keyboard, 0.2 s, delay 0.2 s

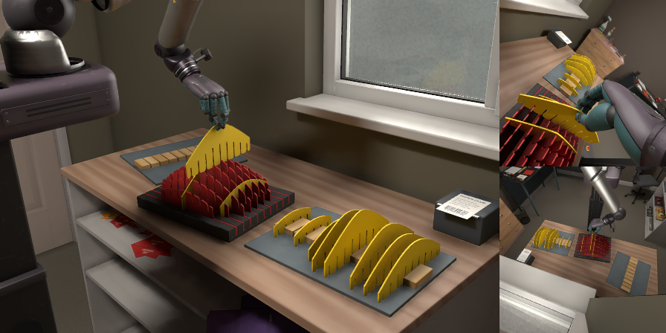R -97 394 1294, 9 99 -9, 78 -12 -62, 0, tips 16 41 124, 24 54 125, 6 54 125, -10 42 56, -22 42 51. Base. Camera 632, -1 37 93, 100 4 0

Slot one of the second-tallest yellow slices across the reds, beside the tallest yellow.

> f15
